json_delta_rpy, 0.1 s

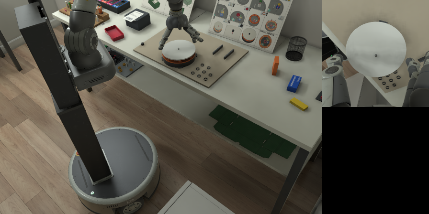R 552 47 946, 0 0 -100, 98 -22 0, 152, tips 0 -97 173, 30 123 158, 0 94 177, -30 123 159. Base. Camera -34 -1153 1847, 24 65 -72, 90 -43 -9

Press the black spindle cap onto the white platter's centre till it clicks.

{}
